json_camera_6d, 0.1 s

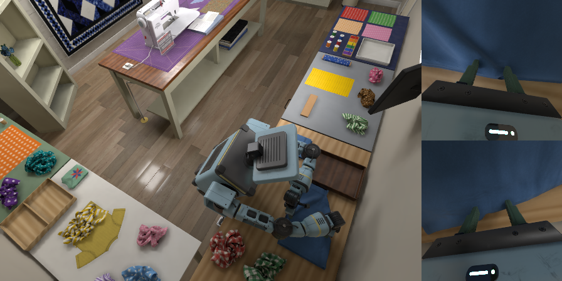R 708 548 1436, 17 60 79, 51 -73 45, 58. L 520 459 1506, 28 63 72, -52 73 -44, 55. Base. Camera 1576, -8 -56 -82
{"right": {"position": [0.708, 0.548, 1.436], "rotation": [-0.842, -0.328, 0.428, 0.512, -0.734, 0.446], "gripper": 0.058}, "left": {"position": [0.520, 0.459, 1.506], "rotation": [0.810, 0.249, -0.531, -0.516, 0.732, -0.445], "gripper": 0.055}, "base": [0.000, 0.000, 0.000]}

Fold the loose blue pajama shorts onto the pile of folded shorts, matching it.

{"right": {"position": [0.708, 0.549, 1.436], "rotation": [-0.842, -0.328, 0.428, 0.512, -0.734, 0.446], "gripper": 0.055}, "left": {"position": [0.521, 0.461, 1.510], "rotation": [0.810, 0.249, -0.531, -0.516, 0.732, -0.445], "gripper": 0.055}, "base": [0.000, 0.000, 0.000]}
